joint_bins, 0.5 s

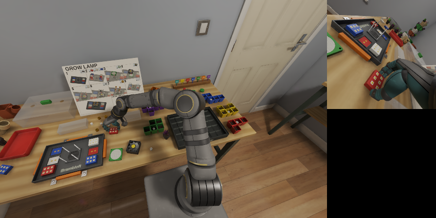R joints 14 47 57 93 -14 34 -46, 453 311 18, 0 0 -100, 15 99 0, 40, tips 13 14 104, 17 66 105, 3 67 105. Torso joints 453. Base. Camera 16 138 604, 65 -18 -74, -26 -96 0

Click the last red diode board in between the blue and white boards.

132 112 139 119 137 150 133 78 129 134 124 128 122 126 128 123 127 128 128 128 128
